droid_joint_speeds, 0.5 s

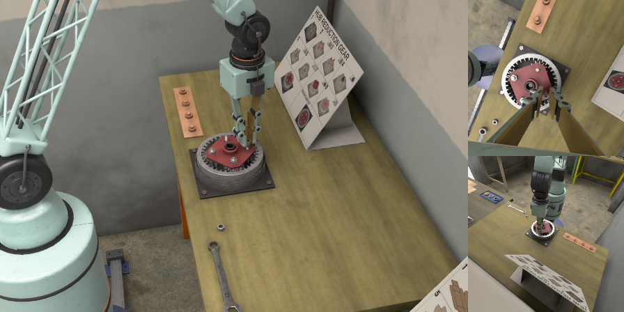R joints 73 25 123 0 32 -91, 209 -574 911, 0 0 -100, 31 -95 0, 17. Torso joints 29. Camera -1043 -289 1938, 74 -15 -65, -21 -98 -1

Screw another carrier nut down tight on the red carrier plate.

[0.00, 0.03, 0.01, 0.00, -0.04, 0.00, 0.93, 0.000]
